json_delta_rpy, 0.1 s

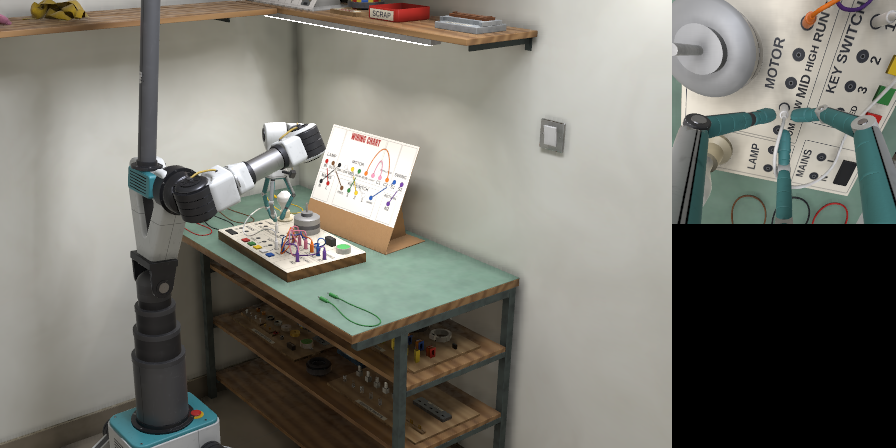R 540 144 910, 0 0 -100, -95 32 0, 19, tips 0 -17 199, 13 8 199, -13 8 199. Base. Camera -1061 -2292 1935, 57 75 -34, 79 -61 0

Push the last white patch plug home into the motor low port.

{"arm": {"position": {"x": 0.3, "y": -0.1, "z": 17.3}, "thumb": {"thumb_x": 0.0, "thumb_y": -3.4, "thumb_z": 0.2}, "index": {"index_x": 2.7, "index_y": 1.8, "index_z": 0.0}, "middle": {"middle_x": -2.8, "middle_y": 1.8, "middle_z": 0.1}}}
